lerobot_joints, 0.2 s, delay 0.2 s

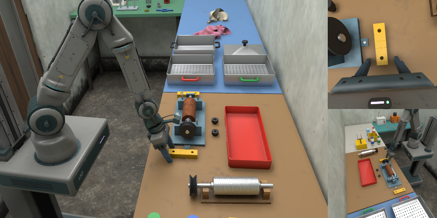R joints -31 30 -12 138 -7 -7 23, 451 121 865, 34 3 -94, 8 -100 -1, 69. Torso joints 544. Camera 646 -730 1647, -20 81 -55, 98 20 -5
{"j1.pos": -31.0, "j2.pos": 29.9, "j3.pos": -12.4, "j4.pos": 137.7, "j5.pos": -6.7, "j6.pos": -6.7, "j7.pos": 23.4, "grip.pos": 63, "t1.pos": 544.2}

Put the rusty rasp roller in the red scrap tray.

{"j1.pos": -31.6, "j2.pos": 26.5, "j3.pos": -13.0, "j4.pos": 137.9, "j5.pos": -7.2, "j6.pos": -3.4, "j7.pos": 22.5, "grip.pos": 65, "t1.pos": 544.4}
